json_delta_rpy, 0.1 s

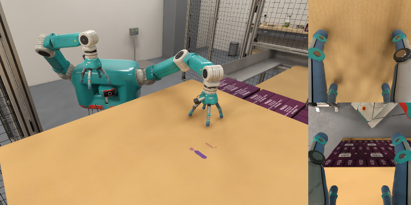R 352 51 1156, 0 0 -100, 0 100 0, 126, tips 0 -73 123, 72 0 123, 0 72 123, -72 0 123. L 435 612 1045, -1 0 -100, 0 -100 0, 126, tips 0 73 123, 73 0 123, 0 -73 123, -73 0 123. Camera 1253 445 1555, -87 -9 -49, -10 99 1

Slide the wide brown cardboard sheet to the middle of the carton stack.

{"right": {"position": {"x": 0.1, "y": 0.0, "z": 0.0}}, "left": {"position": {"x": -19.7, "y": 19.8, "z": -4.1}}}
